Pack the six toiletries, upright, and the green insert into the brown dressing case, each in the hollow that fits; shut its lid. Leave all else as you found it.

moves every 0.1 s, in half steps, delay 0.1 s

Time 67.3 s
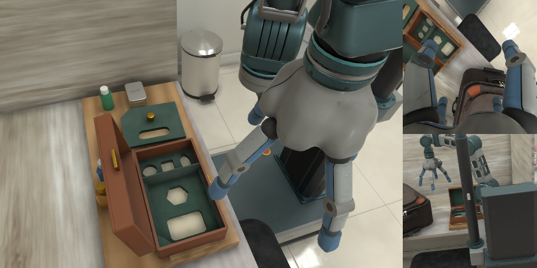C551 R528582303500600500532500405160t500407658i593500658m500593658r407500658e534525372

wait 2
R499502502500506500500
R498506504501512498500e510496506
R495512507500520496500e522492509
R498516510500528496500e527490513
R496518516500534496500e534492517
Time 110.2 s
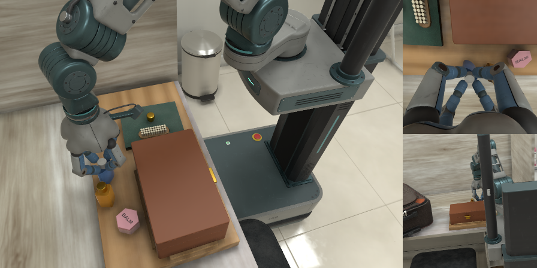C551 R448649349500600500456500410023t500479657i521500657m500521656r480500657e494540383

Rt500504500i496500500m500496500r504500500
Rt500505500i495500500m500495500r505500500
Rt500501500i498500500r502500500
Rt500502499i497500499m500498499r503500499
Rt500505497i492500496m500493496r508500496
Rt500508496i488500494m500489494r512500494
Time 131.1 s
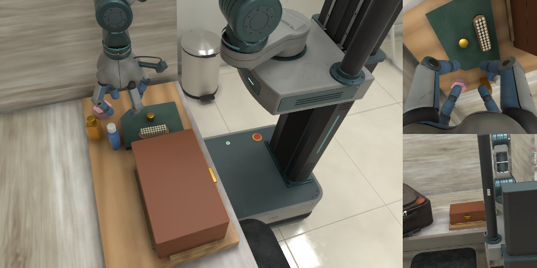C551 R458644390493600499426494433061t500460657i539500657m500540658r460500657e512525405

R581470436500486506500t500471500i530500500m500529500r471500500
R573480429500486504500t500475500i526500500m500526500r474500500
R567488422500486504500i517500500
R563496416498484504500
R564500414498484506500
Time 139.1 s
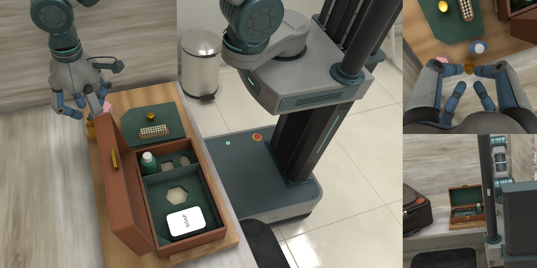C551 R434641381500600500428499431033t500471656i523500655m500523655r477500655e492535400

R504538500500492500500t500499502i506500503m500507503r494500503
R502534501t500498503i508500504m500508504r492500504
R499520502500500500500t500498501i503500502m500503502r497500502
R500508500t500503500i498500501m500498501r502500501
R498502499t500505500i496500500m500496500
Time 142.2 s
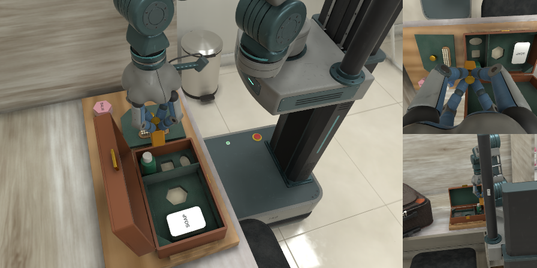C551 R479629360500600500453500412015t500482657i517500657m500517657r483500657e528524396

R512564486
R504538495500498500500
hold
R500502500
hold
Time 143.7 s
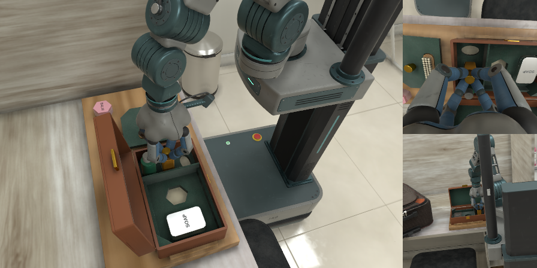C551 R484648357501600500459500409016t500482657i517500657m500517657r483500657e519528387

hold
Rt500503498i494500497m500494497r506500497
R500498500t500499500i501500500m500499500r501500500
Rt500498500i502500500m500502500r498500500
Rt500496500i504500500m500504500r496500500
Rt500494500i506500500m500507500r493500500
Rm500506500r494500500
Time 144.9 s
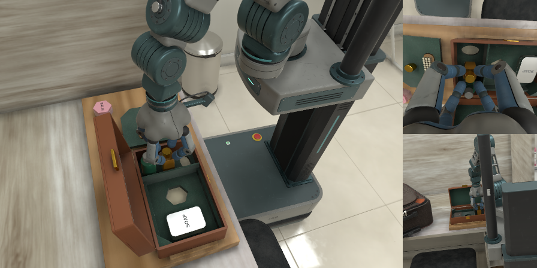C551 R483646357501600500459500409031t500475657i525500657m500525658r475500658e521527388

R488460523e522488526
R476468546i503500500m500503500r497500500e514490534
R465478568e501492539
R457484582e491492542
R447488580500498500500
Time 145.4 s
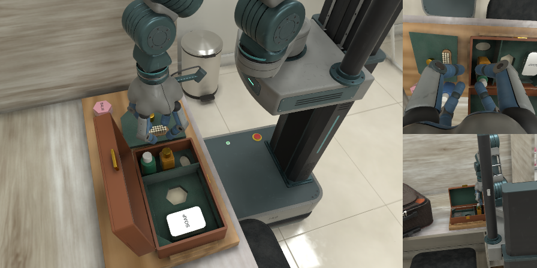C551 R478638368500600500459500409037t500472657i528500657m500528658r472500658e523525395

R435490566
R422494537
R411496506
R408500486502498501500
R418504479
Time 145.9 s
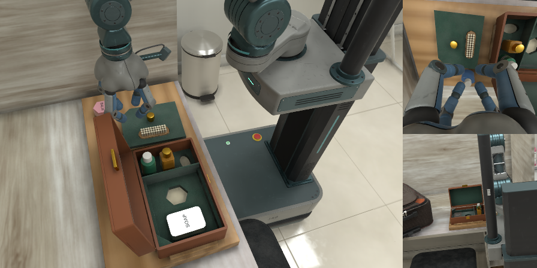C551 R455636378501600500460500408038t500472657i528500657m500529658r472500658e508528400

R447516482
R473524491
R493518497
hold
hold
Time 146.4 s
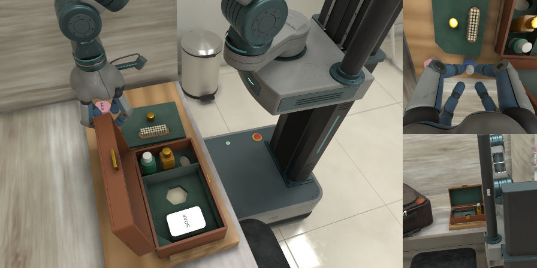C551 R448640375500600500460500408038t500472657i528500657m500529658r472500658e500531398

hold
R500516500500504500500
R502534501500508500500
R502540501500506500500
R501534498i499500500m500498500r501500500
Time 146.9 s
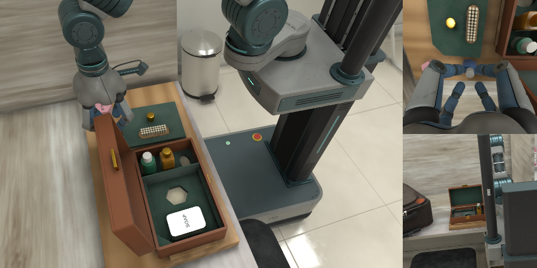C551 R448646375500600500457500410038t500472657i528500657m500529658r472500658e498533396

R500520500t500503499i494500498m500494498r506500498
R500508500t500504500i495500500m500495500r505500500
Rt500504500m500495500r505500500
R500502500t500504501i497500501m500496501r503500501
Rt500504500i496500500m500495500r504500500
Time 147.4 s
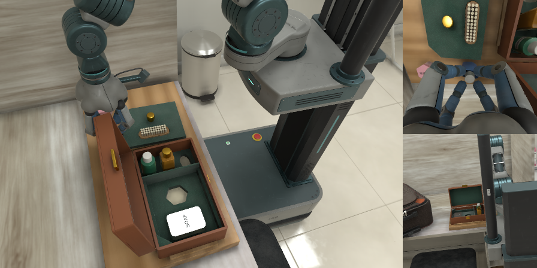C551 R448649375500600500457500410028t500476657i524500657m500523657r477500657e496534396

Rt500505500i495500500m500495500r505500500
Rt500505500i495500500m500495500r505500500
Rt500505500i495500500m500495500r505500500
Rt500499500i498500500m500499500r503500500
Rt500503498i496500497m500495497r505500497
R500496500t500506497i491500495m500490495r509500495
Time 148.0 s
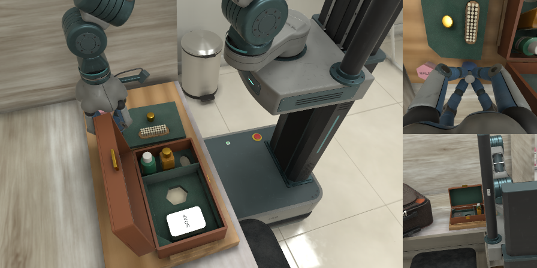C551 R448649375500600500457500410018t500481658i519500658m500518658r482500658e496534396

R500472500t500509495i488500493m500487493r512500493
R502442501t500508496i488500494m500488494
R514416502i489500495
R532410502500498500500
R564432503500492500500
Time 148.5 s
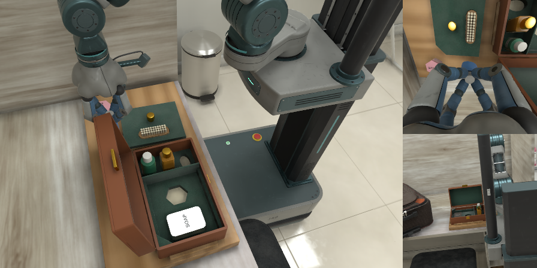C551 R451633376499600500457500410015t500482657i518500657m500517657r483500657e507528400

R594462504501488498500e592474513
R609484504501488498500
R610494501503488499500
R607500488503486499500
R602502469502486496500
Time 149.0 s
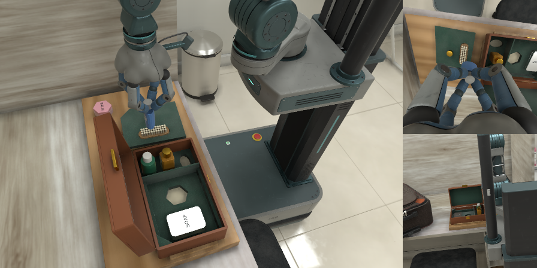C551 R478628375499600500468500405015t500482657i518500657m500517657r483500657e532523404

R587508441502486496500
R566516426503488499500
R543544438501490498500
R525566461
R509566484
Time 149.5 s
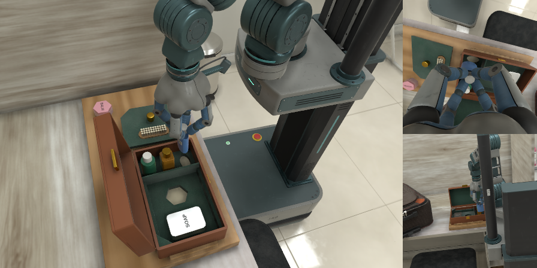C551 R494636361500600502477502403015t500482657i518500657m500517657r483500657e534523396

R502550496
R500526500
hold
R501500503
hold
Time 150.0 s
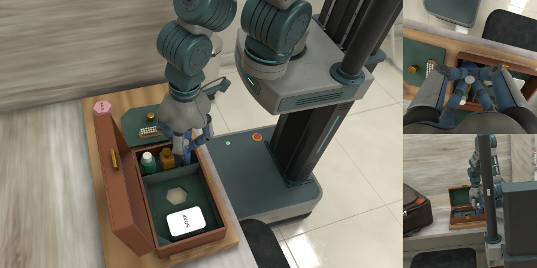C551 R494643360501600501477501403015t500482657i518500657m500517657r483500657e529525392

hold
R501504498
R501510498500498500500
R501512498
R500510500
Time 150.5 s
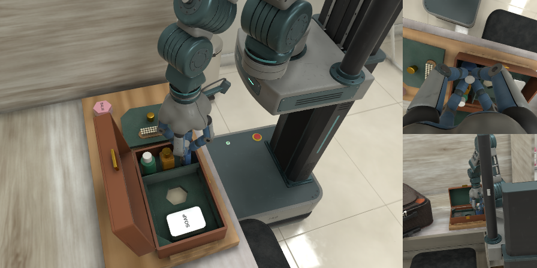C551 R494645360501600501478501402015t500482657i518500657m500517657r483500657e528525391

R500512500
R500514500
R500510500
hold
hold
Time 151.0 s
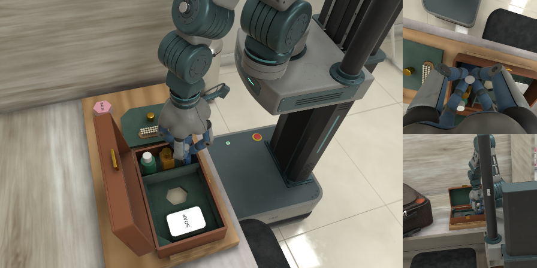C551 R494648360501600501478501402015t500482657i518500657m500517657r483500657e527526389

hold
Rt500505498i491500496m500491495r508500496
R500498500t500502500i497500499m500497499r503500499
Rt500499500i501500500m500501500r499500500
Rt500497500i503500500m500503500r497500500
Rt500495500i505500500m500505500r495500500
Rt500494500i506500500m500507500r494500500
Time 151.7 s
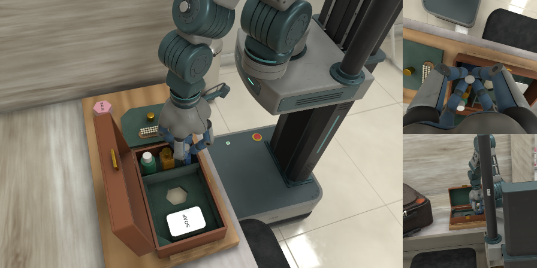C551 R494647360501600501478501402020t500480657i520500657m500519657r481500657e527526390

Rt500496500i504500500
Rt500499500m500503500
R500496500
R500480500
R496462505t500494500i506500500m500506500r494500500
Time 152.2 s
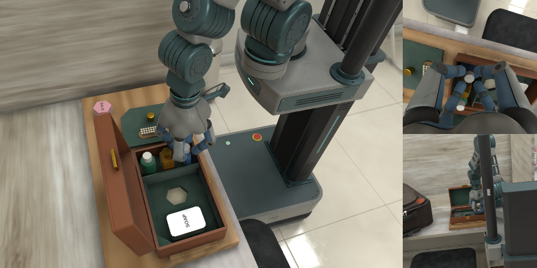C551 R494647360501600501478501402031t500475657i525500657m500525658r475500657e527525390

R479464524500504500500t500484500i516500500m500516500r484500500
R457476545500506500500t500485500
R437492556500508500500
R425504560500508500500
R419510559500510500500r498500500
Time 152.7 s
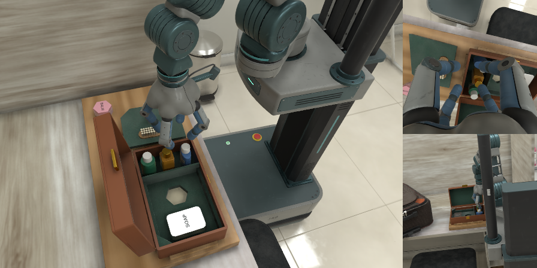C551 R484640369500600501473501404061t500460657i540500657m500540658r460500657e524524398

R417512559500510500500
R416512556500510500500
R416512556499508502500
R416512556499508502500
R418512557499510502500
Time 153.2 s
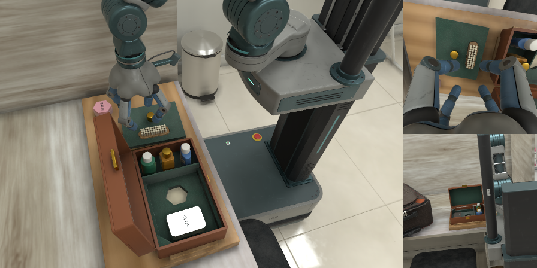C551 R462644385501600500466500406062t500459657i541500657m500541658r459500657e507527403

R419512555499510502500
R419512555499510502500
R419512555500510500500
R425514549502508501500e447526517
R449522533501506503500
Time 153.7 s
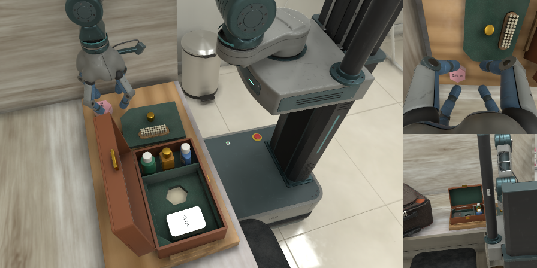C551 R440647400501600500457500410062t500459657i541500657m500541658r459500657e490533410

R477526514
R493518506
hold
hold
hold
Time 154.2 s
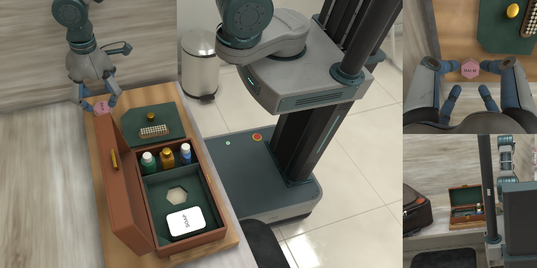C551 R435651403500600500455500410062t500459657i541500657m500541658r459500657e486536410

R503518499
R503534499
R503540499
R500534500m500499500r501500500
R502520501t500504499i495500499m500494499r506500499
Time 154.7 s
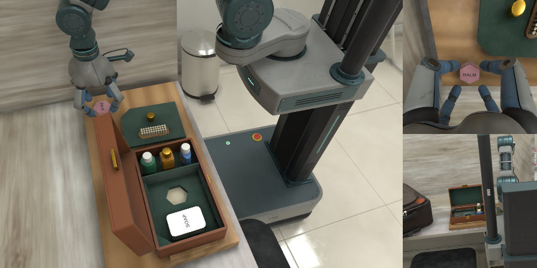C551 R435658403500600500456500410062t500459657i541500657m500541658r459500657e482539410

R502508501t500504500i496500500m500495500r505500500
R500502500t500504500i496500500m500495500r505500500
Rt500503501i497500501m500496501r504500501
Rt500504500i496500500m500495500r504500500
R500500500t500505500i496500500m500495500r505500500
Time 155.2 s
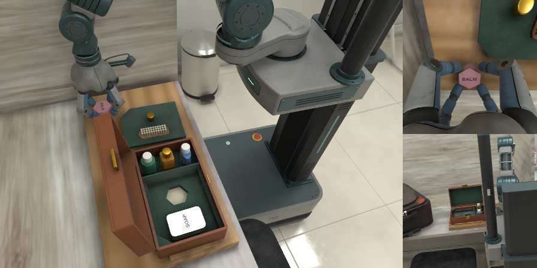C551 R435660403500600500456500410051t500464657i536500657m500534658r465500658e481539410

Rt500505500i495500500m500494500r505500500
Rt500502500i496500500m500495500r505500500
Rt500499500i496500501m500500499r500500499
Rt500504499i496500499m500494498r505500498
Rt500507498i492500497m500490496r510500496
Rt500510497i489500495m500486495r514500495
Ri489500495m500486495
R500484500
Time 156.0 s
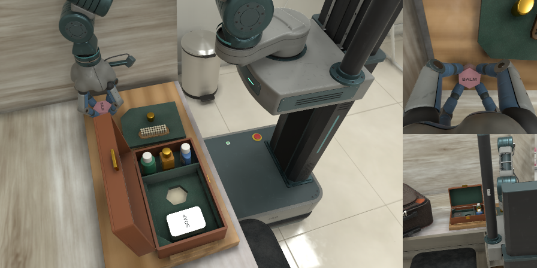C551 R435660403500600500456500410042t500469657i531500657m500530658r469500657e481540410

R500458500
R502428501
R503406499
R516402487
R538414471
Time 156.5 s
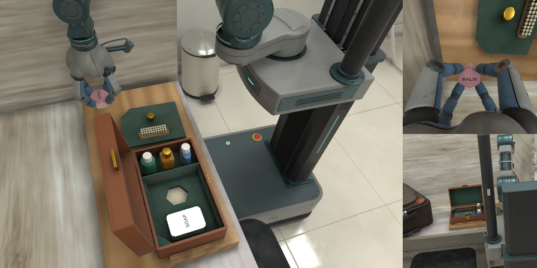C551 R436643402499600500455500411042t500469657i531500657m500530658r469500657e493531411

R561440452
R577470439
R586492434503500499500
R589500433
R587500432
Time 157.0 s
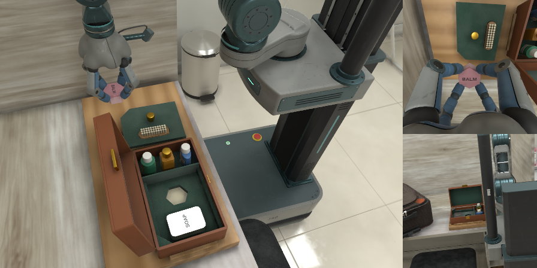C551 R454633388499600501455500411042t500469657i531500657m500530658r469500657e513525405

R585500431
R579498425502500501500e556496465
R571498417
R562500409503498499500
R551500404
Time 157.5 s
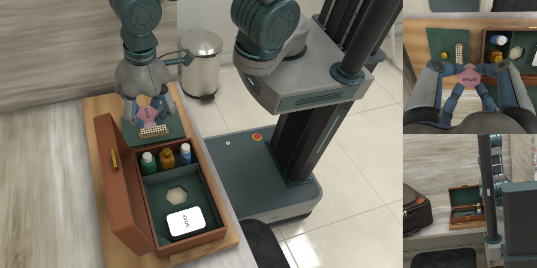C551 R476633368498600502455501411042t500469657i531500657m500530658r469500657e526524396

R545500402
R546502400500500500500
R541516407
R536538420500500500500
R524560443
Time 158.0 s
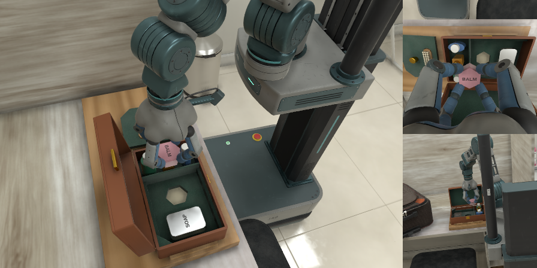C551 R488635342499600504456503410042t500469657i531500657m500530658r469500657e527528381

R512576470500498500500
R504576491
R500562500
R499538502
R499516502
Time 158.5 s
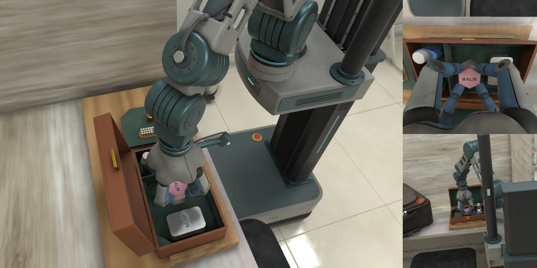C551 R490653336499600505456504410042t500469657i531500657m500530658r469500657e521535371

hold
hold
hold
R502504501
R503510503499502502500m499487495
R501512503
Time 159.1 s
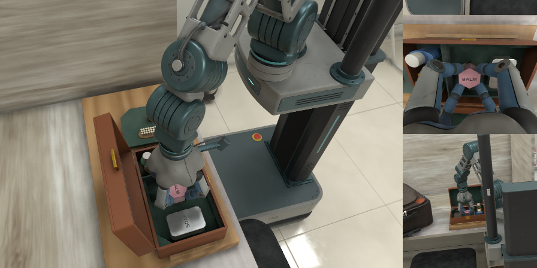C551 R490654336499600504456503410042t500469657i531500657m500530658r469500657e521535371

R500510500500500500500m499487495
R500512500m499487495
R500514500m499487495
R500510500m499487495
Rm499487495
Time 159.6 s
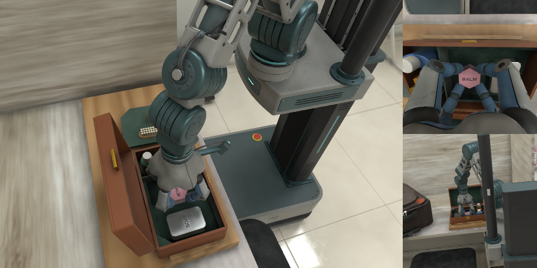C551 R491658336498600504456503410042t500469657i531500657m500530658r469500657e520537369

Rm498487495
Rm498487495
Rt500506498i492500497m499490497r509500497
R500498500t500502499i497500499m500497499r503500499
Rt500499500i501500500m500501500r499500500
R500498500t500497500i503500500m500503500r497500500
Rt500496500i504500500m500504500r496500500
hold
Rm500504500
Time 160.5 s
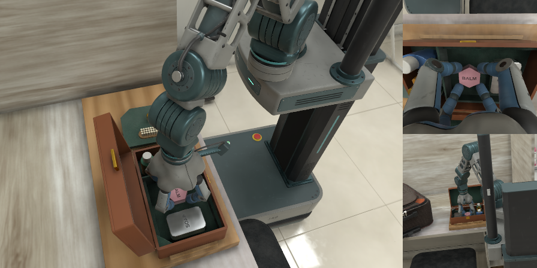C551 R490658336498600504456503410051t500464658i535500657m500534658r465500658e520537369

hold
Ri501500500r499500500
R500496500
R500480500
R498460504t500505500i496500500m500494499r506500500
R495448522
R489444543500502500500t500505500i496500500m500494500
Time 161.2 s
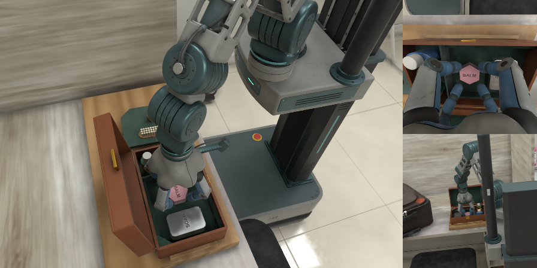C551 R490654336498600504456503410052t500465658i535500657m500536658r465500658e521534371

R481444566498502499500t500504500i496500500m500495500r504500500
R476448579499502497500t500502499i498500499m500498499r503500499e520470567
R471458585499502497500t500505498i493500498m500493497r509500497
R469470589t500502499i499500499m500498499r502500499
R465484594500504500500t500504499i495500498m500494498r505500498
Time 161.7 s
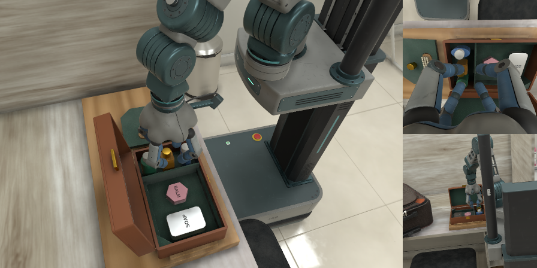C551 R484639356499600502454501411035t500473656i528500656m500527656r475500656e526525391

R462494595498504499500t500505498i492500497m500492497r507500497
R463500593t500506498i491500497m500491497r509500497
R462502595501502498500t500496502i503500503m500505503r494500503
R463504593501504498500
R466512587498502499500r491500503
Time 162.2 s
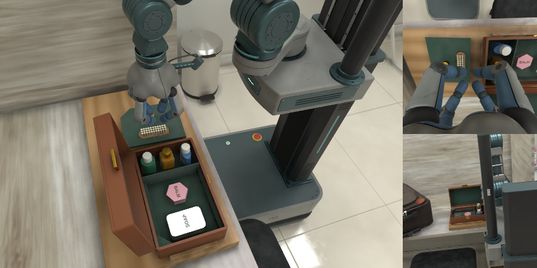C551 R475638381500600501452500412028t500475656i523500655m500522655r478500656e522524404

R473536569498502499500
R483556547
R491556522i501500500
R497542507
R500522500
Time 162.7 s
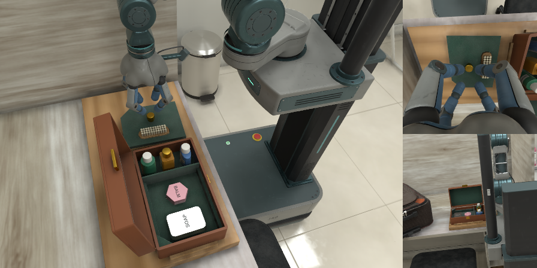C551 R469649395501600500451500413037t500472657i528500658m500528658r472500657e509526406

R500506500
hold
hold
R502518501
R502534501
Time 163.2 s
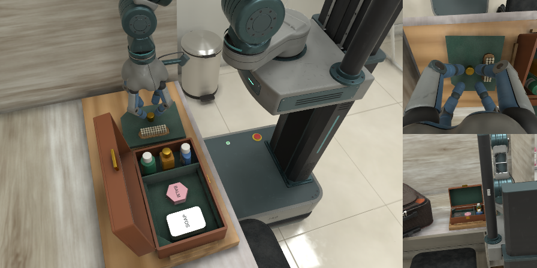C551 R469651395500600500451500413037t500472657i528500658m500528658r472500657e508527405

R502540501
R502534501t500501500i499500500m500499500r501500500
R502520501t500504499i494500498m500494498r506500498
R500508500t500505500i495500500m500495500r504500500
Ri495500500m500495500r504500500
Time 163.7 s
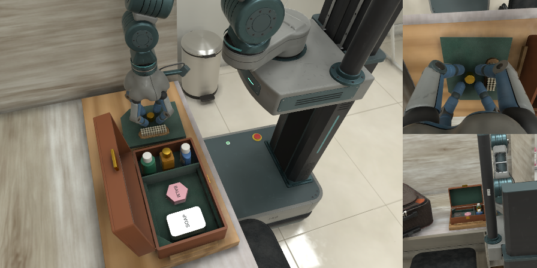C551 R470659395500600500451500413032t500474657i526500657m500525657r474500657e501530404

Rt500504501i497500501m500497501r503500501
R500500500t500505500i496500500m500496500r504500500
Rt500505500i495500500m500495500r504500500
Rt500506500i495500500m500495500r504500500
Rt500501500i495500500m500495500r504500500
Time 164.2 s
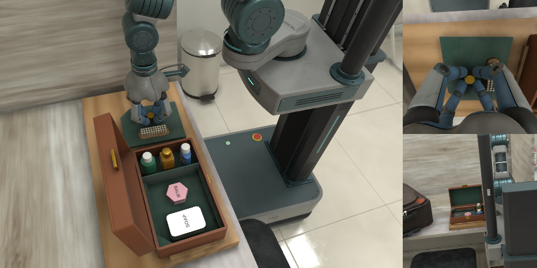C551 R470659395500600500451500413021t500480658i520500657m500520657r479500657e501530404

Ri500500499m500500499r504500501
Rt500505498i496500498m500495498r503500499
R500498500t500511495i487500493m500487493r511500494
R500474500t500513494i482500491m500482491r515500491
R500446500
R500418500t500512494i483500491m500482491r515500492
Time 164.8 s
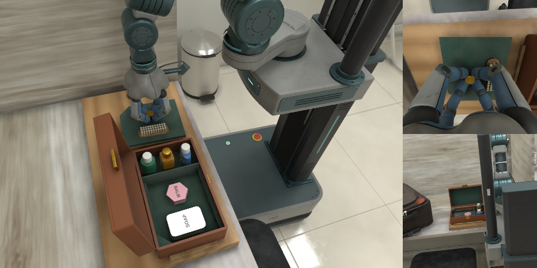C551 R470654395500600500451500413016t500483657i518500657m500518657r482500657e506527405

R504404495500496500500
R513408473500482500500t500513493i481500489m500480489r517500490
R524424447500466500500t500515493i479500488m500478488r519500489e574490494
R536454424501450498500t500515492i478500487m500477487r520500488e551496482
R544480410501440498500i478500488
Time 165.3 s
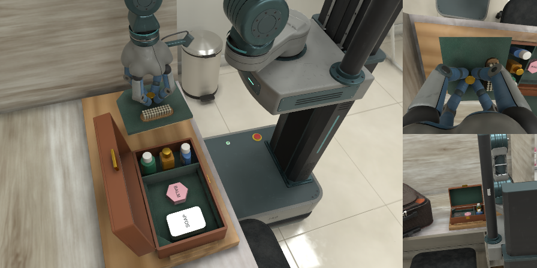C551 R473634387499600500467499406015t500483657i517500657m500517657r483500657e525523408

R546496406500438500500
R546498405500438500500
R546500405500436500500
R546500406498436499500
R546500406498436499500
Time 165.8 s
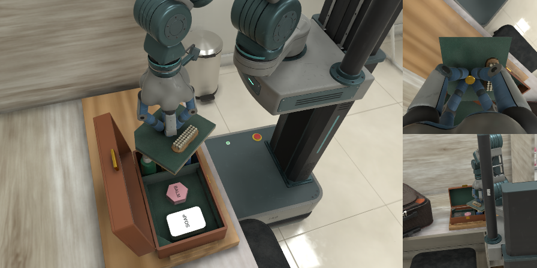C551 R486633362500600501525501403015t500483657i517500657m500517657r483500656e529523400

R546500405500436500500
R536504404500436500500
R520512406498436499500
R494526411498436499500
R474536422498442499500
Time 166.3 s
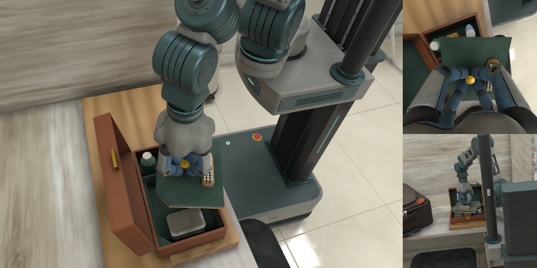C551 R494636334500600501580501440015t500483657i517500657m500517657r483500656e525528383

R473540450498462499500
R482536480497482501500
R493520495497494501500
hold
hold
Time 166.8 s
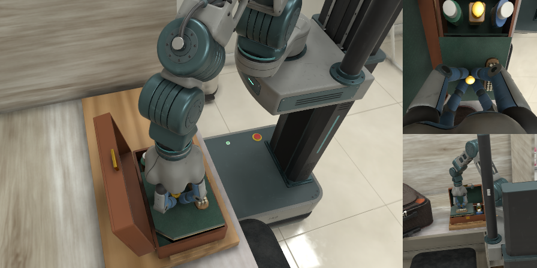C551 R490643327500600500590500456015t500483657i517500657m500517657r483500656e519533375

hold
hold
R499506502502502496500
R499514502502502494500
R499514502504500495500
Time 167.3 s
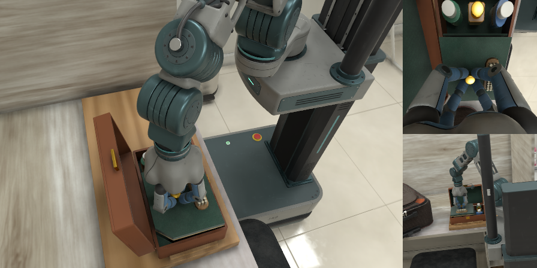C551 R490645327502600501589499455015t500483657i517500657m500517657r483500656e518534374

R500510500
R502512501t500515493m501477487
R500516500m501477487
R500520500m501477487
R500518500m501477486
